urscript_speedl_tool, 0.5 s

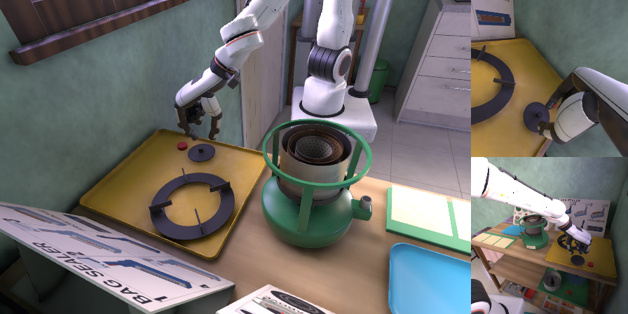R -128 446 625, 1 100 0, -100 1 7, 18, tips 21 36 176, 22 89 177, 9 62 105, -14 57 93, -30 55 84. Base. Camera 527, -4 65 76, 100 6 0

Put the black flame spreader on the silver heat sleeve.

speedl(in_tool([-0.001, 0.000, 0.006, 0.00, 0.00, 0.00]), a=5)
rq_move(228)
set_thumb([0.000, 0.006, 0.000])
set_index([-0.002, 0.000, 0.000])
set_middle([-0.002, -0.001, 0.000])
set_ring([0.000, -0.001, -0.002])
set_little([0.000, 0.000, 0.000])
set_base([0.000, 0.000, 0.000])
